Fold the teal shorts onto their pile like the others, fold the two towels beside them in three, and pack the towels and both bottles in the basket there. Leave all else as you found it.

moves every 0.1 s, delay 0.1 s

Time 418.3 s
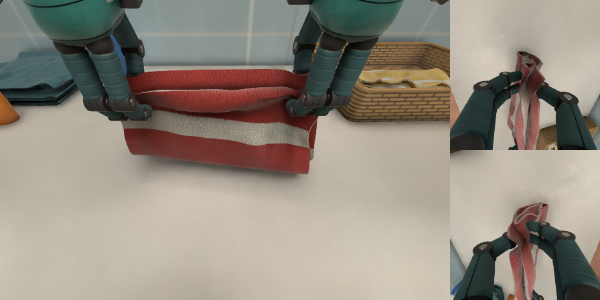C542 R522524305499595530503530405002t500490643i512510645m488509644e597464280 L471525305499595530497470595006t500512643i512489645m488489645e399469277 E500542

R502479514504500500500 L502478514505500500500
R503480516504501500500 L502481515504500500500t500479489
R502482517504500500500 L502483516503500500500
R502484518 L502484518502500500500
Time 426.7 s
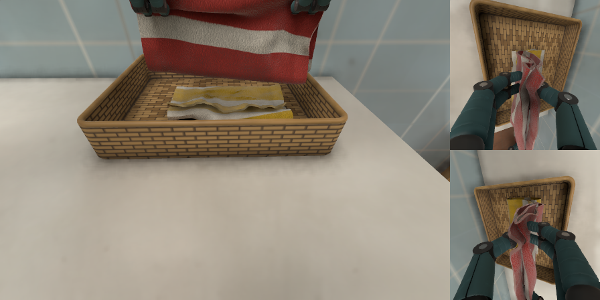C542 R525505332499593537502537407002t500490643i512509645m488509644e594456281 L474505331499593537497463593006t500512643i512489645m488489645e407459281 E500542

hold
hold
hold
R500500505 L500500505501500500500
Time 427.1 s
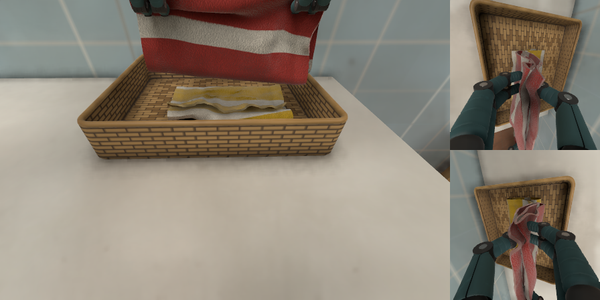C542 R525505332499593537502537407002t500490643i512509645m488509644e594456281 L474505331499593537497463593006t500512643i512489645m488489645e407459281 E500542

R500500510501500500500 L500500510
R500501516502500500500 L501501516502500500500
R500501521503500500500 L501501520503500500500
R501502522503500500500 L500502521503500500500
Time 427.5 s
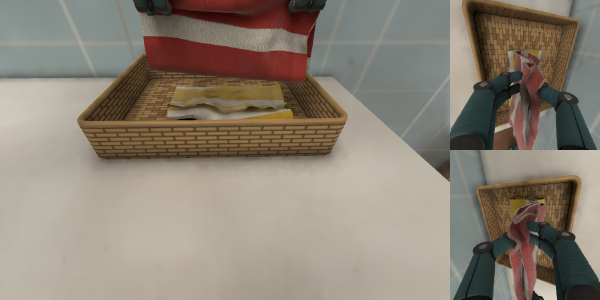C542 R525505336499592538502538408002t500490643i512509645m488509644e593456282 L474505336499592538497462592006t500512644i512489645m488489645e408460282 E500542

R501502522503500500500 L500502521503500500500
R500503521503500500500 L500503521503500500500
R500504521503500500500 L501504521503500500500
R500505520503500500500 L500504520503500500500
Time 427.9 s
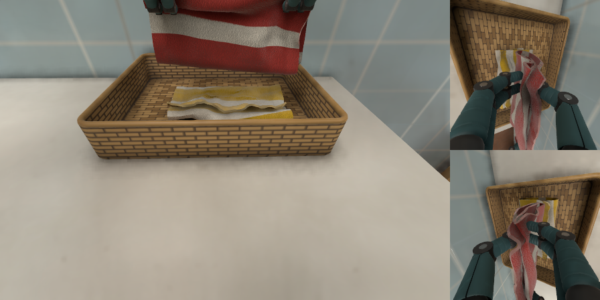C542 R525506345499591542502542409002t500490643i512509645m488509644e590457284 L474507345499591542497458591006t500512644i512489645m488489645e412461283 E500542

R500504520503500500500 L500504520503500500500
R500504520503500500500 L500505520503500500500
R500505520503500500500 L501505519503501500500
R500506520503500500500 L500506519503500500500
